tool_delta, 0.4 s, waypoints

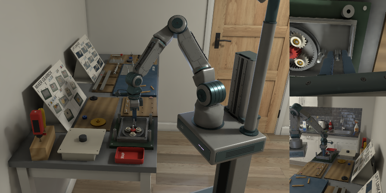R -50 784 1355, 0 100 0, -8 0 100, 18. Base. Camera 842, 0 44 90, 100 -1 0

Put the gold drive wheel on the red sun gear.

R533507459500500501518
